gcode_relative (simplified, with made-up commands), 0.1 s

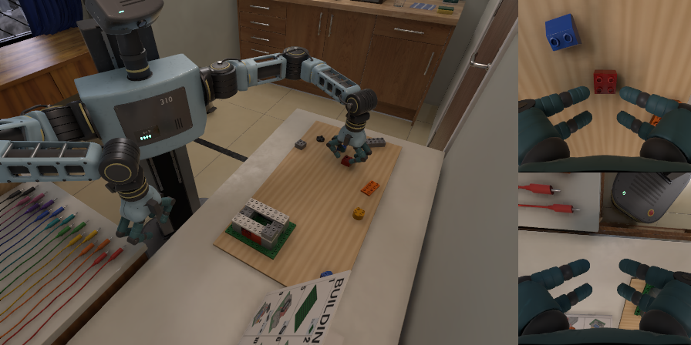R 385 -132 876, 0 0 -100, -50 86 0, 32, tips 19 -24 109, 19 24 109, -19 24 109, -19 -24 109. L 404 517 798, 0 0 -100, 94 33 0, 33, tips 19 24 109, 19 -24 109, -19 -24 109, -19 24 109. Base. Camera 870 -124 1451, -61 38 -69, 54 84 -2

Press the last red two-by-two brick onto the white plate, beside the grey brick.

T1 G91 G1 X0.0 Y0.0 Z0.0 A0.0 B0.0 C0.0 S32.4
T2 G91 G1 X0.3 Y-0.4 Z-5.4 A0.0 B0.0 C0.0 S26.6
T2 M100 (thumb) 0.0 -5.0 0.1
T2 M100 (index) 0.0 5.0 0.1
T2 M100 (middle) 0.0 5.3 0.9
T2 M100 (ring) 0.0 -5.0 0.0
